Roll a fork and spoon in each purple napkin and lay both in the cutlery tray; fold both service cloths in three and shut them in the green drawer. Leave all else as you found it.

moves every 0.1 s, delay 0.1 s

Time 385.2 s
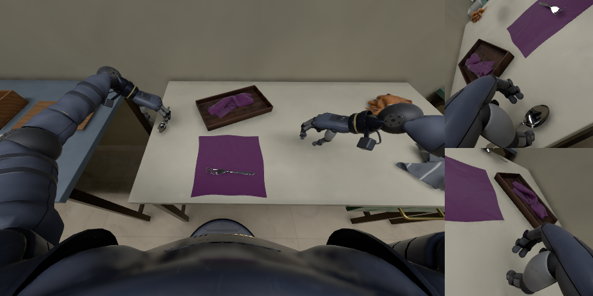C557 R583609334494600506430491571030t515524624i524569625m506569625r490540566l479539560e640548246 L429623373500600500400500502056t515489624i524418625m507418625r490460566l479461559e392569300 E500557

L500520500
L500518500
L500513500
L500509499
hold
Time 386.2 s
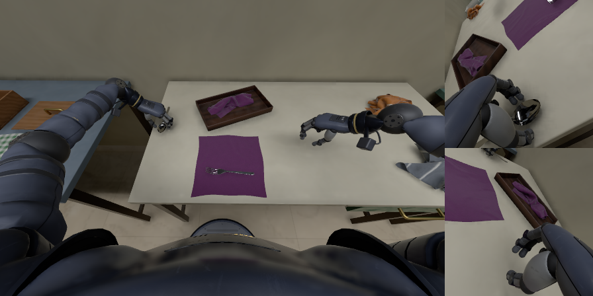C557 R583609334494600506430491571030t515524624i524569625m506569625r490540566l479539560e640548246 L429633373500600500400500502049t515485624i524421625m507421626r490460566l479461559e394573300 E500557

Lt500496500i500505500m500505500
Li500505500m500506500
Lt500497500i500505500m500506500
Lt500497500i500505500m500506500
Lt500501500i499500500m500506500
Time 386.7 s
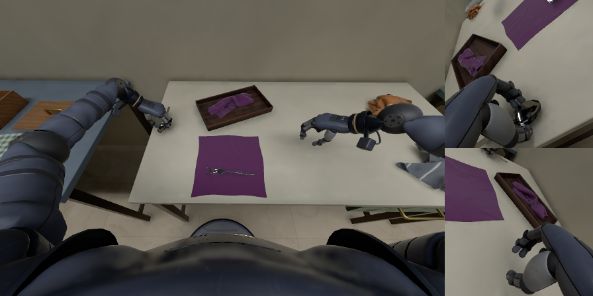C557 R583609334494600506430491571030t515524624i524569625m506569625r490540566l479539560e640548246 L429633373500600500400500502036t515480624i524428626m507430626r490460566l479461559e394573300 E500557

Lt500499500i500501500m500501500
Lt500493499i500503499m500502499r500500499l500500499
Lt501488498i500506499m500503498r500500497l501500497
Lt500490498i499505499
L500500500i499505499m499504498r500500497l501499497
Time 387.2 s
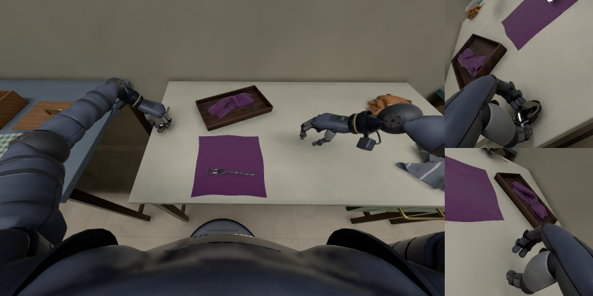C557 R583609334494600506430491571030t515524624i524569625m506569625r490540566l479539560e640548246 L429633373500600500400500502033t515480624i524430625m507433626r490460565l479461558e394573300 E500557

Lt501491499i499506499m499505499r500500497
Ll500500498
Lt501490499r500500497l500500498
Ll500500498
Lt501489498r500499497l500499498
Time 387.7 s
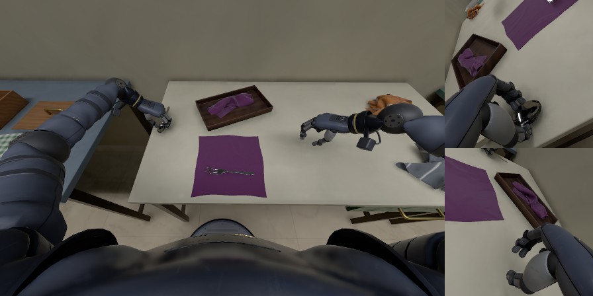C557 R583609334494600506430491571030t515524624i524569625m506569625r490540566l479539560e640548246 L429633373500600500400500502033t515480624i524430625m506433626r490460560l479460554e394573300 E500557

Ll500499498
Lr500499498
hold
hold
Lr500499499l500499499
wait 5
Lr500499500
hold
hold
L500496498
L501492495
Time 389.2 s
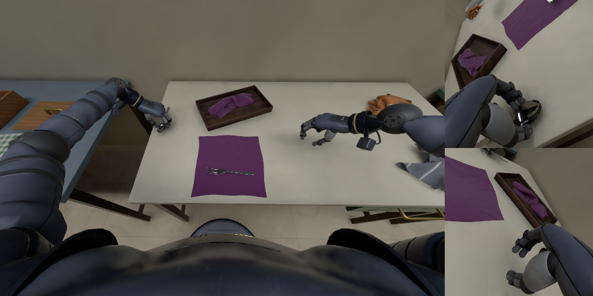C557 R583609334494600506430491571030t515524624i524569625m506569625r490540566l479539560e640548246 L429633373500600500400500502033t515479624i524430626m506433626r490457556l478458551e394573300 E500557

L501489494
L501489494
L501489495
L501490495
L502490495
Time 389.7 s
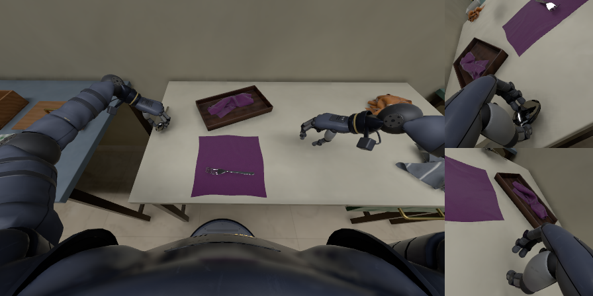C557 R583609334494600506430491571030t515524624i524569625m506569625r490540566l479539560e640548246 L429628370500600501400500502033t515479624i524430626m506433626r490457556l478458551e390571298 E500557

L501490495
L500494497
hold
hold
hold
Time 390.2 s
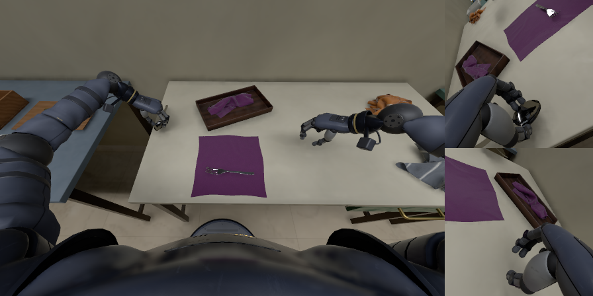C557 R583609334494600506430491571030t515524624i524569625m506569625r490540566l479539560e640548246 L430624368500600500400500502033t515479624i524430626m506433626r490457556l478458551e388570296 E500557

hold
L507497485500492500500
L513494471500484500500
L516492466500482500500e471490466
L519493468500481500500
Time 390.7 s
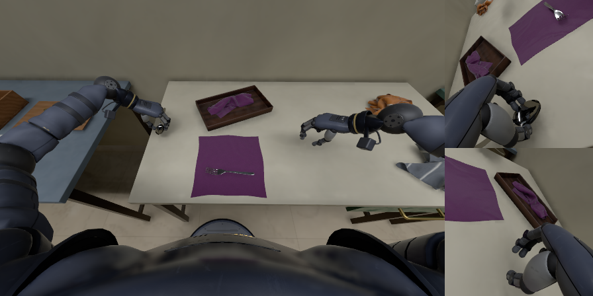C557 R583609334494600506430491571030t515524624i524569625m506569625r490540566l479539560e640548246 L434623360500600500401500486033t515479624i524430626m506433626r490457556l478458551e382570289 E500557

L521495471500481500500
L523497472500482499500
L525498474499482499500
L525498476499482500500
L527499478500482500500
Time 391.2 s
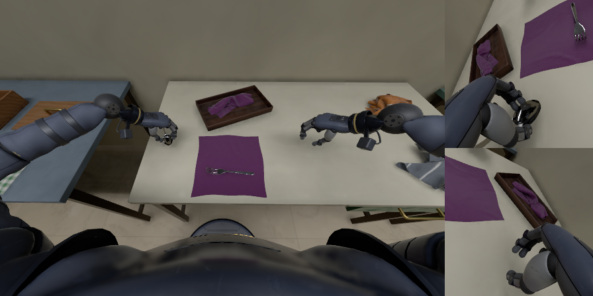C557 R583609334494600506430491571030t515524624i524569625m506569625r490540566l479539560e640548246 L446621344500600500412500453033t515479624i524430626m506433626r490457556l478458551e372565276 E500557

L529500479500481499500
L531500480499481499500
L533500481499481500500
L534500483500481500500
L535499484500481500500
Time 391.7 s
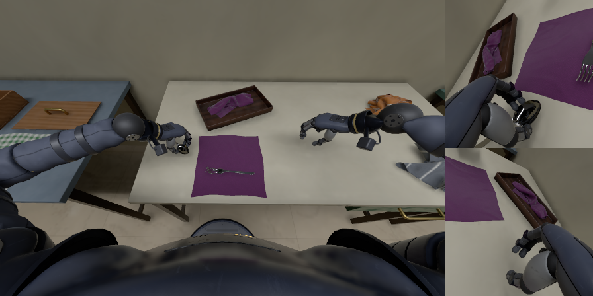C557 R583609334494600506430491571030t515524624i524569625m506569625r490540566l479539560e640548246 L463621333500600499434499425033t515479624i524430626m506433626r490457556l478458551e374568278 E500557

L536499486500482500500
L536500487500482500500
L536500488500481500500
L537500489500482500500e549526531
L540501490500485500500e553522530
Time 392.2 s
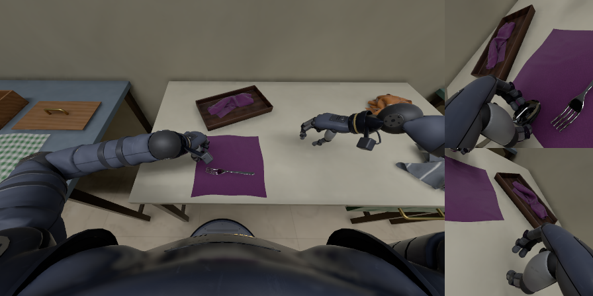C557 R583609334494600506430492571030t515524624i524569625m506569625r490540566l479539560e640548246 L483621325501600500464500407033t515479624i524430626m506433626r490457556l478458551e391583292 E500557

L543502490500488500500
L544504491500490501500
L544506492500490501500
L545506494500489500500
L542506495500490500500e554509506
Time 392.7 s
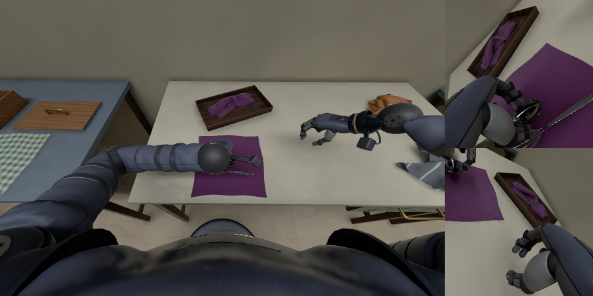C557 R583609334494600506430492571030t515524624i524569625m506569625r490540566l479539560e640548246 L507623320500600500486500401033t515479624i524430626m506433626r490457556l478458551e423595304 E500557

L525504497
L508501499
Lt500490498i499507499m501505498
hold
hold
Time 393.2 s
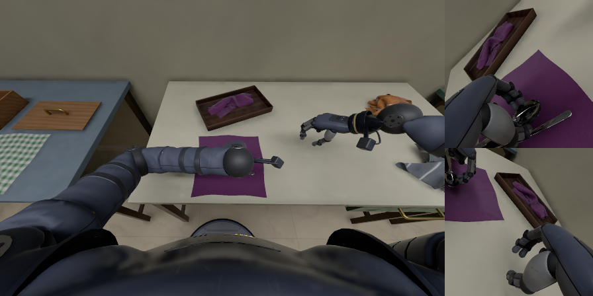C557 R583609334494600506430491571030t515524624i524569625m506569625r490540566l479539560e640548246 L516624319500600500493500400033t515480624i524430626m506433626r490457556l478458551e438598306 E500557

hold
L500500501500499500500
L500500501
L500500500
hold
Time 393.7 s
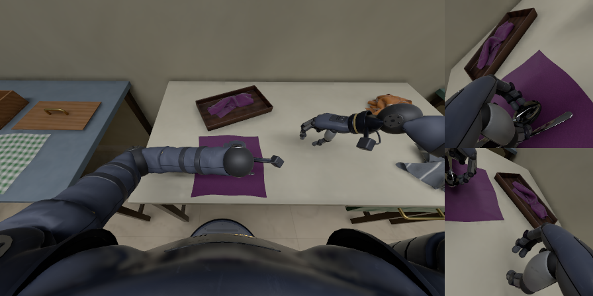C557 R583609334494600506430491571030t515524624i524569625m506569625r490540566l479539560e640548246 L516624319500600500494500400033t515480624i523431626m507433626r490457556l478458551e438598306 E500557

hold
L500505499
L501510499
L501511499
L501510498
L501509499
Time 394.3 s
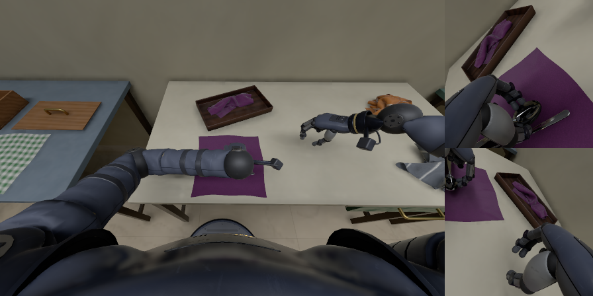C557 R583609334494600506430491571030t515524624i524569625m506569625r490540566l479539560e640548246 L517628319500600500493500400033t515480624i523431626m507433625r490457556l478458551e437599305 E500557

L501507499
L500504499t502489498i499505498m499504498
L500503500t501491499i499504499m500503499
Lt500497500i500501500m500501500
Lt500501500i500499500m500499500
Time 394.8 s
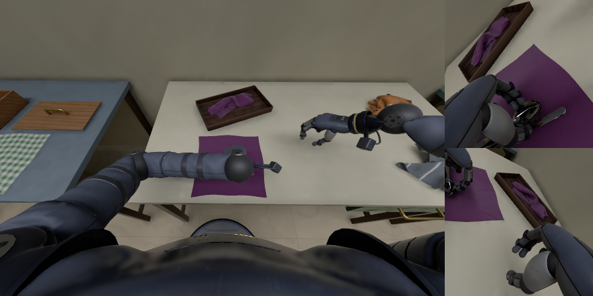C557 R583609334494600506430491571030t515524624i524569625m506569625r490540566l479539560e640548246 L517631318500600500494500400033t515480624i523430625m507433625r490457556l478458551e437600303 E500557

Lt500502500i500498500m500498500
Lt500503500i500497500m500497500
Lt500504500i500495500m500495500
Lt500505500i500493500m500490500r500502503l500501501
Lt500502500m500492500r500502506l501502505
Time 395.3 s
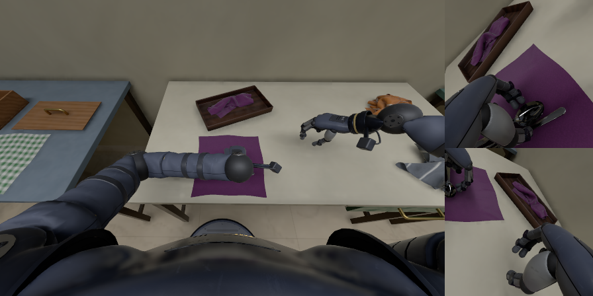C557 R583609334494600506430491571030t515524624i524569625m506569625r490540566l479539560e640548246 L517631318500600500494500400040t515483625i523426626m507429626r490457556l478458551e437601303 E500557

Lr500502505l500502504
Lt500499500l501501505
Lr500500502l501501504
Lr500500502l501501504
Lr500500502l500500502
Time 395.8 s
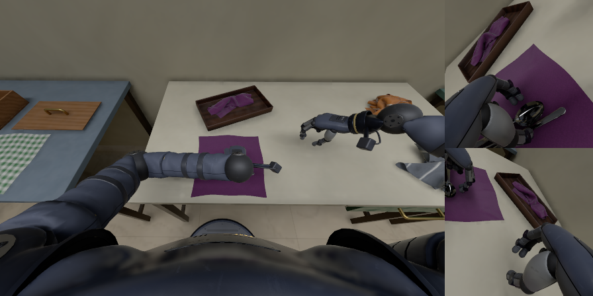C557 R583609334494600506430491571030t515524624i524569625m506569625r490540566l479539560e640548246 L517631318500600500494500400049t515485625i523421626m507421626r490460562l479461557e437601303 E500557

Lr500500502l500500501
Lr500500502
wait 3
L499490499
L499480499
L499478500
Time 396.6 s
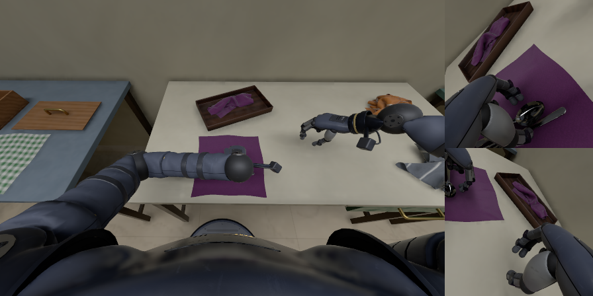C557 R583609334494600506430491571030t515524624i524569625m506569625r490540566l479539560e640548246 L517630318500600500494500400048t515485625i523421626m507421626r490460566l479461559e437600304 E500557

L497482500500501500500t500495500i500504500m500505500e501491507
L494486501501504500500t500488500i500512500m500513500
L491489502501507500500t500488500i500513500m500513500
L487491502501509500500t500498499i500502499m499502499
L482492503502510499500t501489497i500506498m499506497r500500499l500500499
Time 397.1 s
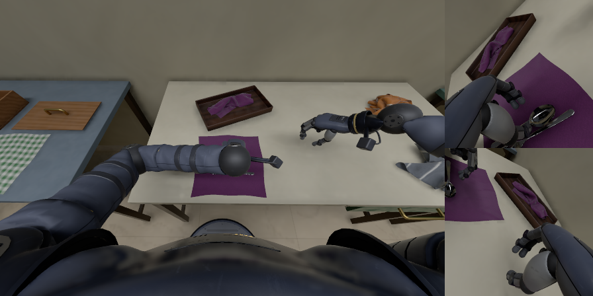C557 R583609334494600506430491571030t515524624i524569625m506569625r490540566l479539560e640548246 L515620319500600501488501401028t515475625i523431626m507432626r490460566l479461559e435596307 E500557

L476492505502509499500t500499500i500502500m500502500r500500501l500500501
L471493506501509500500t501490498i500507499m500507499r500500499l500500499
L465493508501510500500t502483495i499510498m500509497r500500497l501500497
L461494509501510499500t500501501i500500501m500499501r500500501l501500500e445481485
L457495509501509499500t500501501i500499501m500500501r500500501l500500501e441478478
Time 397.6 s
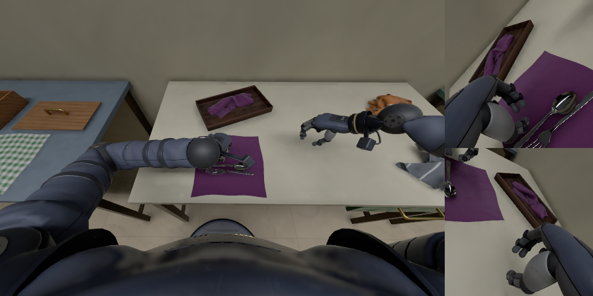C557 R583609334494600506430491571030t515524624i524569625m506569625r490540566l479539560e640548246 L501616322501600504470504405008t516463622i523439624m506440623r490460564l479461558e414591304 E500557

L453495510502509499500t499510503i501495501m500495502r500500502e441476469
L451496511502509500500l500500501
L450497512501509500500
L450498512501508499500
L450499512501507499500
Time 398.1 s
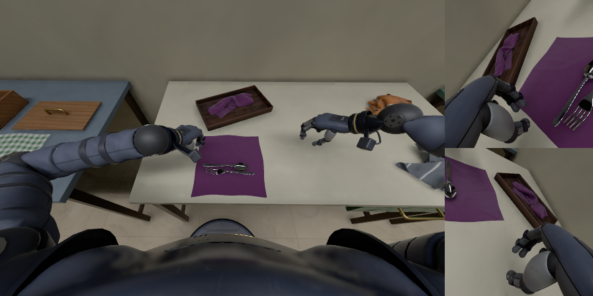C557 R583609334494600506430491571030t515524624i524569625m506569625r490540566l479539560e640548246 L475614328503600506453507412018t515470624i524436625m506436625r490460566l479461560e383576287 E500557

L450499512501507499500
L454499511501507499500
L472499507501504500500
L491499503
hold
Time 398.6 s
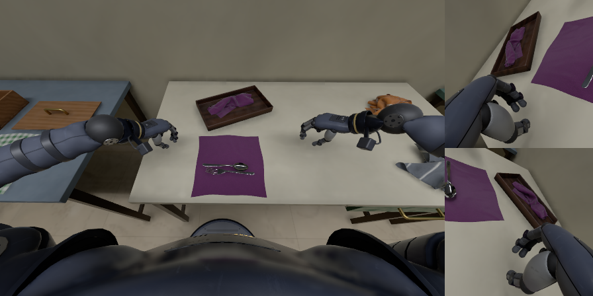C557 R583609334494600506430491571030t515524624i524569625m506569625r490540566l479539560e640548246 L451613334505600508443509418019t515470624i524436625m506436625r490460566l479461560e368562266 E500557

hold
hold
hold
L500501499
L500501499
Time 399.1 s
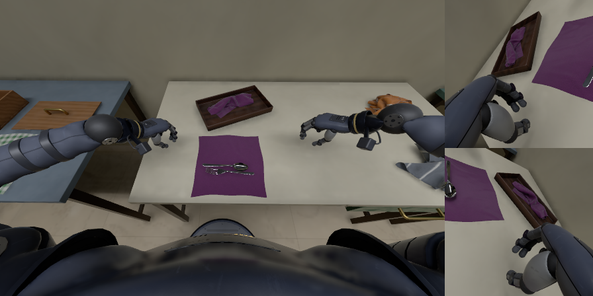C557 R583609334494600506430491571030t515524624i524569625m506569625r490540566l479539560e640548246 L451613334505600508443509418019t515470624i524436625m506436625r490460566l479461560e368562266 E500557

hold
L500500499
hold
hold
B497500500
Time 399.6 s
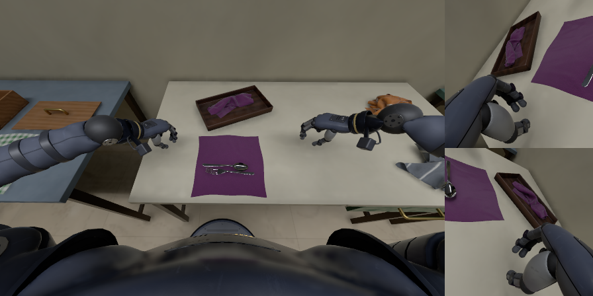C557 R583609334494600506430491571030t515524624i524569625m506569625r490540566l479539560e640548246 L451613334505600508443509418019t515470624i524436625m506436625r490460566l479461560e368562266 E500557

B490500500
B479500500
B468500500
B458500500
B450500500
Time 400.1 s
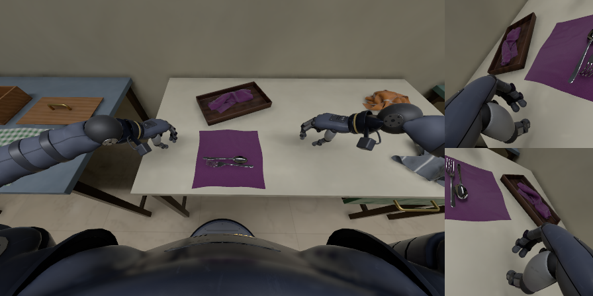C557 R583610333494600506430492571030t515524624i524569625m506569625r490540566l479539560e640548248 L451613334505600507443509418019t515470624i524436625m506436625r490460566l479461560e368562268 E500557

B444500500
B439500500
B436500500
B435500499
B437500499
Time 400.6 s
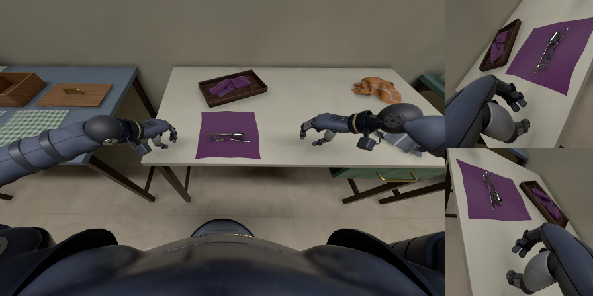C557 R583609334494600506430491571030t515524624i524569625m506569625r490540566l479539560e640548250 L451613334505600508443509418019t515470624i524436625m506436625r490460566l479461560e368562270 E500557

B440500500
B444500500
B451500500
B459500500
B469500500
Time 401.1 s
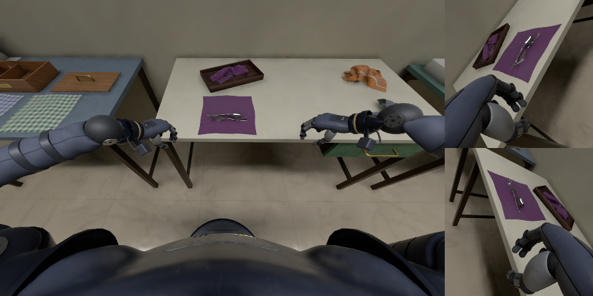C557 R583609334494600507430491570030t515524624i524569625m506569625r490540566l479539560e640548249 L451613334505600508443509418019t515470624i524436625m506436625r490460566l479461560e368562269 E500557

B479500500
B490500500
hold
hold
hold
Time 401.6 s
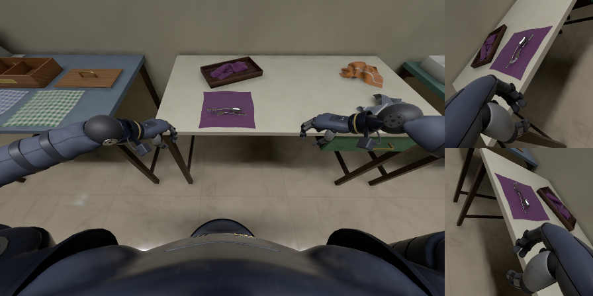C557 R583609334494600506430491571030t515524624i524569625m506569625r490540566l479539560e640548246 L451613334505600508443509418019t515470624i524436625m506436625r490460566l479461560e368562266 E500557

hold
hold
hold
hold
R489506506504504502500t500499500i500502500m500502500 L506505506504497498500t500503500i500498500m500498500
